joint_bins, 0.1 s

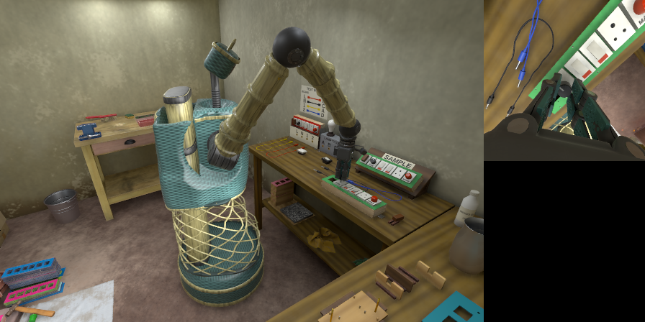R joints 155 22 12 122 -38 -43 71, 614 -248 836, 0 0 -100, -64 -77 0, 22. Torso joints 425. Base. Camera 87 -1261 1444, 5 89 -44, 100 -8 -4

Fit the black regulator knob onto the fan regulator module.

127 128 127 128 128 130 128 20 128 128 128 128
